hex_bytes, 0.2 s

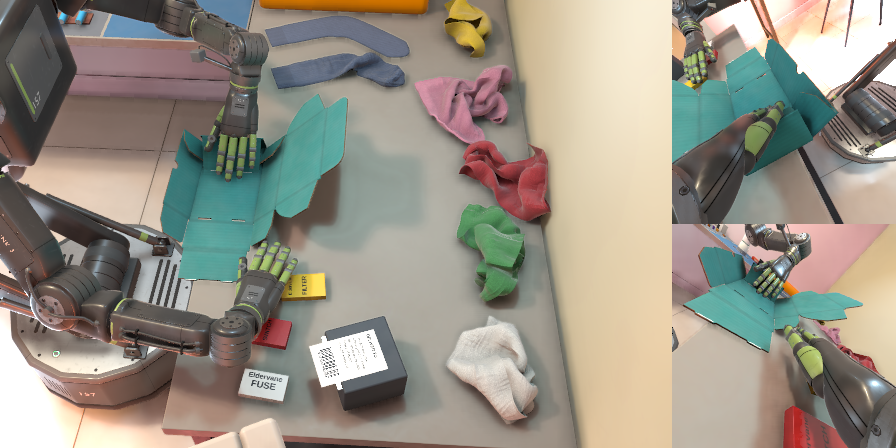R -140 1110 667, 9 93 35, 21 -36 91, 30, tips 55 104 74, 27 146 94, 4 153 102, -18 145 98, -40 123 85. L -233 1078 1061, -18 96 23, 8 -22 97, 30, tips 55 -104 74, 26 -142 98, 5 -155 100, -18 -145 98, -41 -122 85. Base. Camera 1853, 0 79 61, 100 0 0

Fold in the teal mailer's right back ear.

800800800800800800AF8800800800800800800800800800800800800800800800800800800800800800D868008008007FE80B8187FE81A81780080080080080280E800800800
